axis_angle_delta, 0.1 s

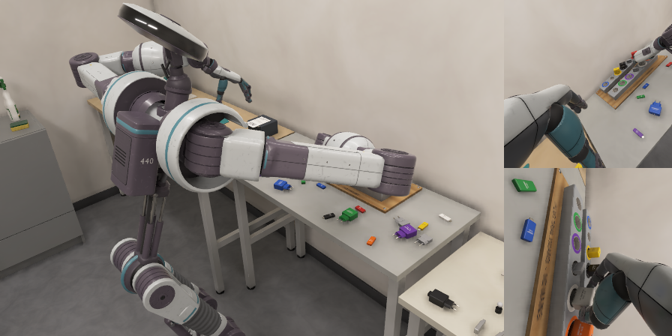R 772 -108 96, 51 -50 -70, 71 71 2, 22, tips 21 29 153, 22 87 155, 9 56 78. L 534 397 326, 0 0 -100, -97 26 0, 119, tips 22 14 152, 30 -130 154, 6 -130 154. Base. Camera -432 -1093 1008, 49 72 -50, 79 -61 -9

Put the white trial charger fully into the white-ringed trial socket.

right position: -0.1 -0.3 -0.9; rotation: 0.10 0.99 -0.04 0.4; gripper: 0.7; thumb: 0.5 2.9 -0.8; index: 0.4 -2.9 -0.8; middle: 0.0 0.0 0.0
left position: 0.1 0.0 -0.1
base: 0.0 0.0 0.0
